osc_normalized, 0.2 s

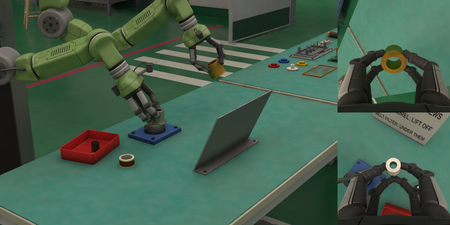R 569 95 115, 47 29 -84, 53 -85 0, 24, tips 18 -20 145, 18 19 145, -18 5 146, -18 -4 146. L 546 453 176, 44 23 -87, -56 -69 -47, 36, tips 19 26 145, 18 -26 146, -18 -26 145, -18 26 146. Base. Camera 1563 -1090 700, -58 74 -35, 79 61 -3

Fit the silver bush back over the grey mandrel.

[-0.165, 0.158, 0.172, -0.004, -0.005, 0.107, 0.86, 0.000, 0.000, 0.000, 0.000, 0.000, 0.000, 0.000, 0.000, 0.000, 0.000, 0.000, 0.000, 0.000, 0.000, 0.000, 0.000, 0.000, 0.000, 0.67, 0.000, 0.000, 0.000, 0.000, 0.000, 0.000, 0.000, 0.000, 0.000, 0.000, 0.000, 0.000, 0.000, 0.000, 0.000]
